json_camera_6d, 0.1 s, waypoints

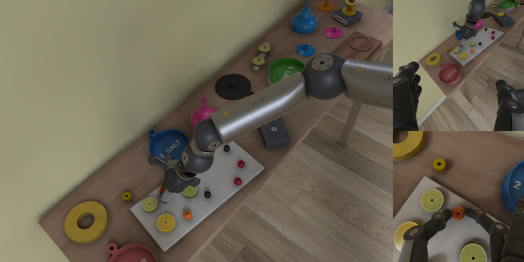R -95 170 1052, -42 45 79, 25 -78 58, 21, tips 0 -20 145, 23 100 132, 0 18 146, -23 102 129. L -61 342 625, -13 -33 94, 97 15 19, 126, tips 0 76 145, 23 -74 147, 0 -74 147, -23 -74 147. Base. Camera 1816, -9 -62 -78
{"right": {"position": [-0.095, 0.170, 1.052], "rotation": [-0.872, -0.440, -0.216, 0.249, -0.777, 0.578], "gripper": 0.021, "thumb": [0.000, -0.020, 0.145], "index": [0.023, 0.100, 0.132], "middle": [0.000, 0.018, 0.146], "ring": [-0.023, 0.102, 0.129]}, "left": {"position": [-0.061, 0.342, 0.625], "rotation": [0.199, -0.934, -0.298, 0.971, 0.146, 0.190], "gripper": 0.126, "thumb": [0.000, 0.076, 0.145], "index": [0.023, -0.074, 0.147], "middle": [0.000, -0.074, 0.147], "ring": [-0.023, -0.074, 0.147]}, "base": [0.000, 0.000, 0.000]}

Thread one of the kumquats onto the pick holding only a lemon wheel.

{"right": {"position": [-0.094, 0.167, 1.049], "rotation": [-0.867, -0.452, -0.208, 0.264, -0.773, 0.577], "gripper": 0.005, "thumb": [0.000, -0.018, 0.145], "index": [0.023, 0.100, 0.131], "middle": [0.000, 0.014, 0.146], "ring": [-0.023, 0.099, 0.131]}, "left": {"position": [-0.060, 0.341, 0.625], "rotation": [0.200, -0.933, -0.298, 0.971, 0.147, 0.191], "gripper": 0.126, "thumb": [0.000, 0.076, 0.145], "index": [0.023, -0.074, 0.147], "middle": [0.000, -0.074, 0.147], "ring": [-0.023, -0.074, 0.147]}, "base": [0.000, 0.000, 0.000]}
